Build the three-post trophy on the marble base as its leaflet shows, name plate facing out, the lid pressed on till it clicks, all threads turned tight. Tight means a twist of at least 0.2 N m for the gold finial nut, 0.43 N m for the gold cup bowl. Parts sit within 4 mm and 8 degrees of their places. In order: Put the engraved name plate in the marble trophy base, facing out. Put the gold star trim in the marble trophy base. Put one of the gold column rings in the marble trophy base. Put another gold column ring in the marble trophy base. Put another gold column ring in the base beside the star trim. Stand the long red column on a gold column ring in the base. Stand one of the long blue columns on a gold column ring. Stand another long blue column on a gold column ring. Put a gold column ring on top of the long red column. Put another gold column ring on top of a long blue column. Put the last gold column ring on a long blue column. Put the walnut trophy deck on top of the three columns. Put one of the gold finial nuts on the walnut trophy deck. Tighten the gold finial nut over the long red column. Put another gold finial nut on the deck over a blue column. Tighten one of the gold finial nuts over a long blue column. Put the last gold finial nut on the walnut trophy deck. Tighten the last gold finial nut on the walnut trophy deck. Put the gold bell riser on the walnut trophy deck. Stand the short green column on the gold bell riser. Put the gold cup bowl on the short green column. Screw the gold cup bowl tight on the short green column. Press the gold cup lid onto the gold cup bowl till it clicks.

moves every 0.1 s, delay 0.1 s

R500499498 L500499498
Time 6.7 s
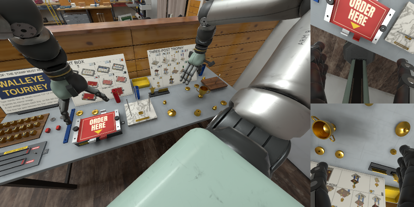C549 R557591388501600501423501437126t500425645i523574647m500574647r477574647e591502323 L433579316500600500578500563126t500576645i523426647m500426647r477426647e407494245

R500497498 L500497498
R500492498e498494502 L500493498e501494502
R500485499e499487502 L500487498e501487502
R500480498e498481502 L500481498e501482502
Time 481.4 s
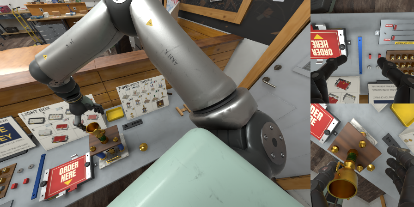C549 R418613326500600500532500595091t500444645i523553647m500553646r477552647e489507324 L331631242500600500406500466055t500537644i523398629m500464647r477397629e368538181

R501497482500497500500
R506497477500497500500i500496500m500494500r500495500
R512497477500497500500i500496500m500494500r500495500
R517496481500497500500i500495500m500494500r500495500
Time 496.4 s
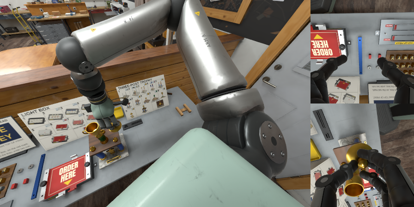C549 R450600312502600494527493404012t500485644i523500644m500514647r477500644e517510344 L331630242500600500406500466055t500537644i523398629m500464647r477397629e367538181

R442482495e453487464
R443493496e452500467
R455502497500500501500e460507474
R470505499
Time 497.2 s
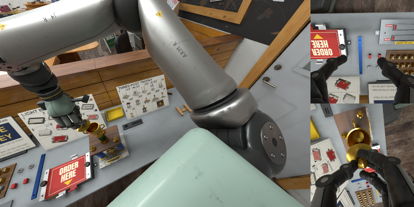C549 R419595310502600493527493404012t500485644i523500644m500514647r477500643e491506324 L331630242500600500406500466055t500537644i523398629m500464647r477397629e368538181

R510503504496500499500
R517507508493500498500
R516509508494500498500
R512509505496500499500t500508497i500499500m500485494
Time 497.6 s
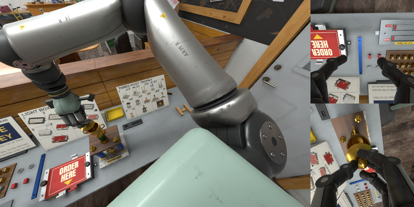C549 R423597312504599487527486405012t500485644i523500644m500514647r477500643e494507328 L331631242501600500406501466055t500537644i523398629m500464647r477397629e368538182

R507506501
hold
hold
hold
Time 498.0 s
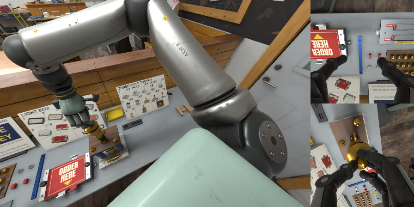C549 R425599313505599485527484405012t500485644i523500644m500514647r477500643e495509331 L331630242500600500406500466055t500537645i523398629m500464647r477397629e368538181

R502499501499500499500
R501500502498500498500
R500501502497501497500
R501503500497500498500
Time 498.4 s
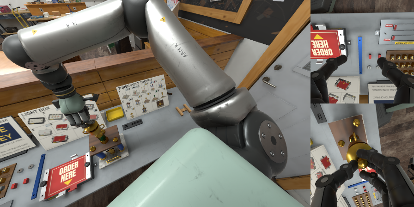C549 R424600313507598482526480405012t500485644i523499644m500514647r477500643e493510330 L331630242500600500406500466055t500537645i523398629m500464647r477397629e368538181

R502504499499500499500
R502504499
R502504499
R502504500
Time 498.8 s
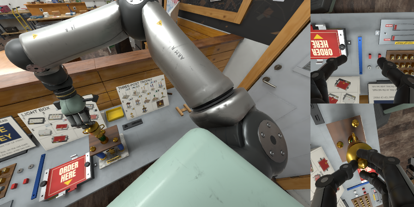C549 R424602313508598481525479406012t500485644i523499644m500514647r477500643e492512330 L331630242500600500406500466055t500537644i523398629m500464647r477397629e368538181

R502504501
R502503501
R502499500t500507498m500484493r500499500
hold
